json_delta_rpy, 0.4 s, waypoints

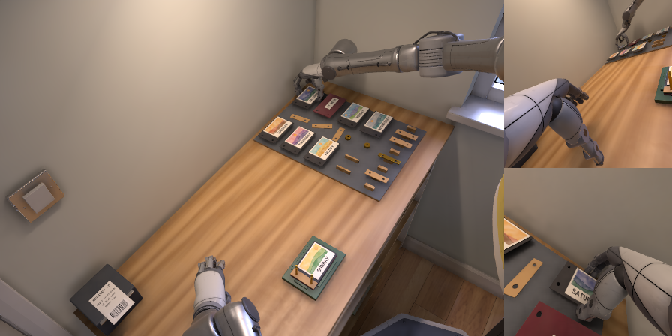R 601 -724 31, 2 0 -100, 95 -32 2, 66, tips 12 10 134, 26 92 135, 7 92 135, -10 44 67. L 610 85 67, 5 -33 -94, -53 79 -31, 104, tips 9 10 133, 25 -112 135, 6 -113 135, -11 -113 131. Base. Camera 342 416 956, 28 -60 -75, -94 -33 -9

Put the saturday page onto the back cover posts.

{"right": {"position": {"x": 0.0, "y": 0.0, "z": 4.0}, "rotation": {"roll": -0.4, "pitch": -0.1, "yaw": 0.4}, "grip": 0.50, "thumb": {"thumb_x": 0.7, "thumb_y": 6.9, "thumb_z": -0.1}, "index": {"index_x": -0.2, "index_y": -4.1, "index_z": 0.0}, "middle": {"middle_x": -0.1, "middle_y": -3.1, "middle_z": -0.2}, "ring": {"ring_x": 0.0, "ring_y": 1.0, "ring_z": -4.0}}, "left": {"position": {"x": 0.4, "y": 1.0, "z": 0.0}}, "base": {"forward": 0.3, "left": 0.0, "turn_left": 0.0}}
